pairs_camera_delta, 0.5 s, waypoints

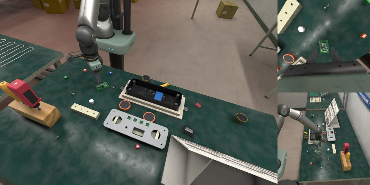R -226 -82 684, -6 65 76, -54 -66 53, 46. Base. Camera 550, 6 -65 -76

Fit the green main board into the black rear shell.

position x=+0 y=+2 z=+2 rotation rx=+0.0 ry=-0.2 rz=+0.0
